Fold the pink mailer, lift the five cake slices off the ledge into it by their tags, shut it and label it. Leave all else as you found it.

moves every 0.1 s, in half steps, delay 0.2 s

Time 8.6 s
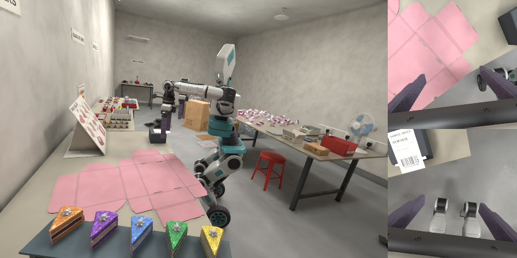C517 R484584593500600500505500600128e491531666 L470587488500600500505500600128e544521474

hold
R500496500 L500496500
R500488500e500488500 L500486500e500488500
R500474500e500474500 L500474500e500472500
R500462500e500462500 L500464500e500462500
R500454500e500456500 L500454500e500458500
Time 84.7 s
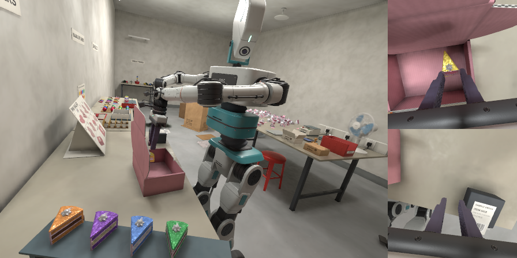C517 R451588525500600500455500589028e473510596 L458596455488599494455500589036e516515404

L504546491e502518501
L506536485
L504520489
hold
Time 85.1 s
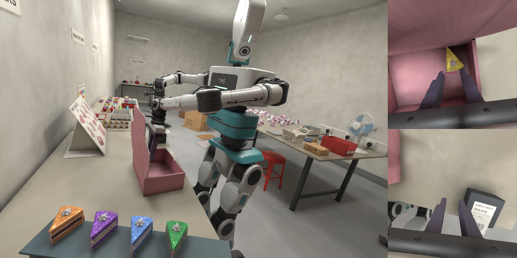C517 R451588525500600500455500589028e473510596 L458608453487599494455500589036e516521405

hold
hold
hold
hold
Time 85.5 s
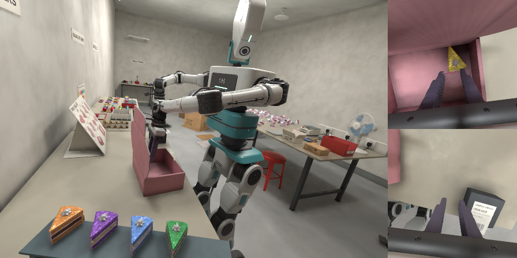C517 R451588525500600500455500589028e473510596 L458609453487599494455499589036e517522404

hold
hold
hold
hold
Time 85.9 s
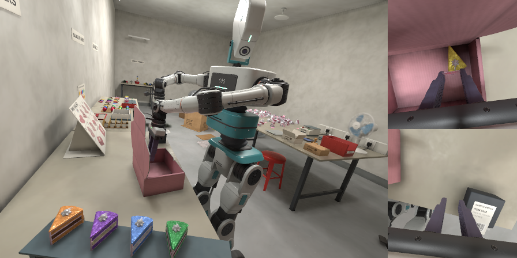C517 R451588525500600500455500589028e473510596 L458609453487599494455499589036e517522404

hold
hold
L500500500500500500513
hold
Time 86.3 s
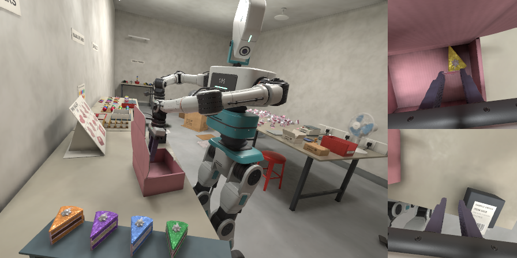C517 R451588525500600500455500589028e473510596 L458609452487599494455499589036e517522404

hold
hold
hold
hold
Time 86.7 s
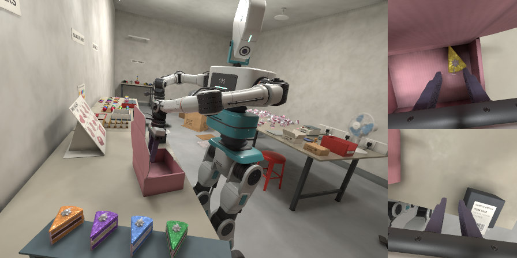C517 R451588525500600500455500589028e473510596 L458609452487599494455499589049e517522404

hold
hold
L507482505500500500510
L523446513
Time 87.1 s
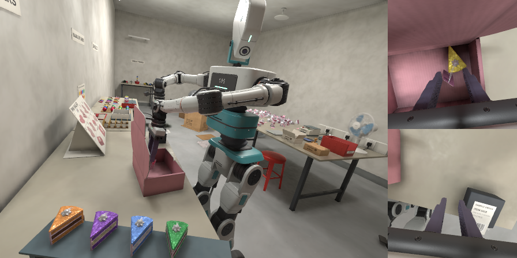C517 R451588525500600500455500589028e473510596 L458609452487599494455499589049e517522404

L536430495498494499512
L542450452495484502500
R500500500 L546474415492476503500e538468431
L554488394492472505500
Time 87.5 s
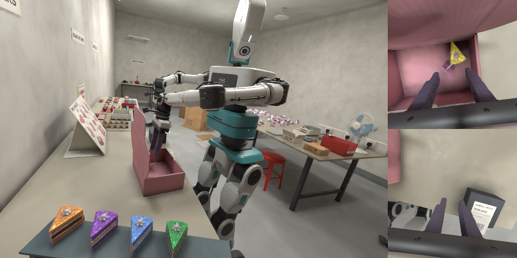C517 R451588525500600500455500589028e473510596 L464598452487599493452500588061e518517400

L559494388490470505500
L563498387490468505500
L563496387490468505500e569486433
L561494387490470505500e570484441
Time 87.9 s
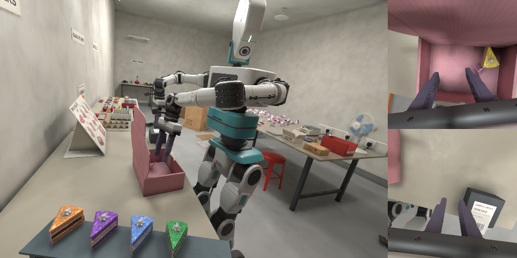C517 R451588525500600500455500589028e473510596 L476596429485597483434503575061e528512384

L561496387490470505500e575484446
L561496387490468505500
L553494386490468505500
L544494382490470505500
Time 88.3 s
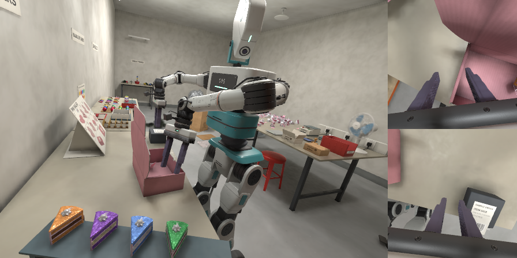C517 R451588525500600500455500589028e473510596 L489595404485595473418504557061e545509370

L533496378488470504500e566492474
L521496375488468504500e555488481
L515494375489468506500e544494487
L511494373489470506500e539498489
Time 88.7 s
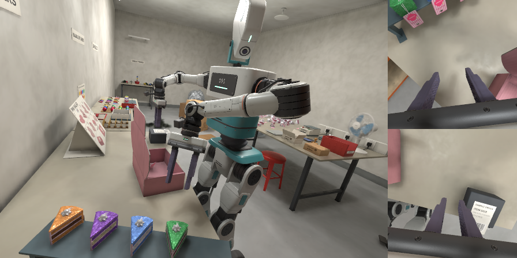C517 R451588525500600500455500589028e473510596 L498594377489592462407504536061e562508362

L512494371489470506500e531500493
L512494371489470506500e524500494
L508496398492476505500
L504498450495488502500
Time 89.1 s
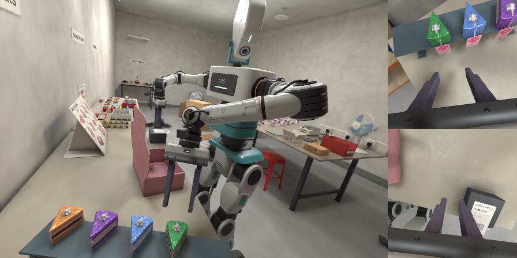C517 R451588525500600500455500589028e473510596 L501592349495588454401501513061e571507359

hold
L499498502
hold
hold
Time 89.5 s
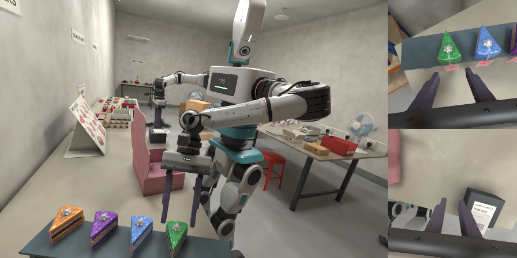C517 R451588525500600500455500589028e473510596 L502592339498587451400500504061e573508359

L497520490
L497538480
L499546474
L499542476500500500474
L499524487
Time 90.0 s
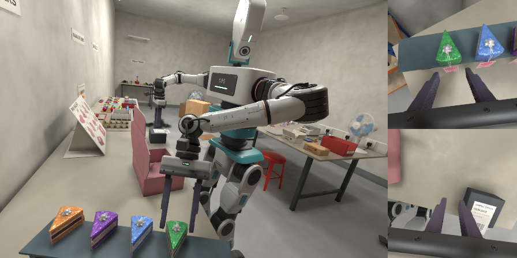C517 R451588525500600500455500589028e473510596 L501596337498587450400500505061e572509359

L500506496
hold
hold
hold
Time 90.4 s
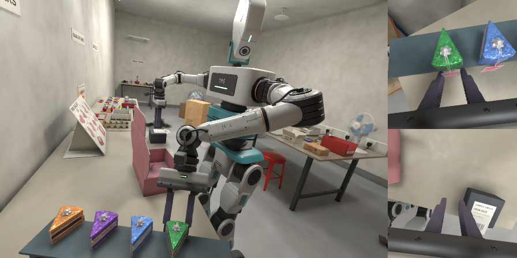C517 R451588525500600500455500589028e473510596 L501602333498587450400500504036e570512360

L501498503504500500500
L501490513527500498500
L502476522550500498500
L499448519556500498500
